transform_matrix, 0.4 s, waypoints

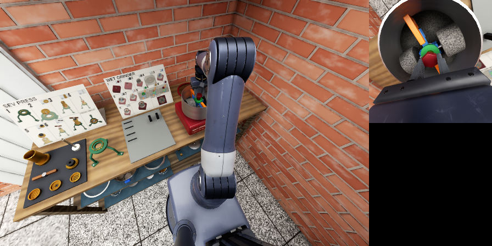R 543 -135 235, 0 0 -100, 7 100 0, 33. Base. Camera 10 131 757, 55 -18 -81, -31 -95 0
matrix: -0.997 0.073 0.004 0.543 0.073 0.997 0.003 -0.135 -0.004 0.003 -1.000 0.235; gripper: 0.033
base: 0.000 0.000 0.000

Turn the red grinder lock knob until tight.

matrix: -0.997 0.084 0.003 0.543 0.084 0.997 0.002 -0.137 -0.003 0.002 -1.000 0.235; gripper: 0.047
